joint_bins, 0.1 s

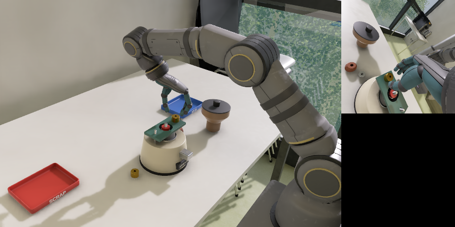R joints -7 39 -10 65 -11 109 151, 471 -48 896, 0 0 -100, -90 -44 0, 30, tips 13 18 104, 20 61 106, 5 61 105. Torso joints 421. Base. Camera 27 594 1334, 50 -71 -50, -79 -61 6

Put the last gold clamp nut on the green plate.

118 120 133 140 114 116 111 97 128 128 128 128 128 128 128 128 128 128 128 128 128
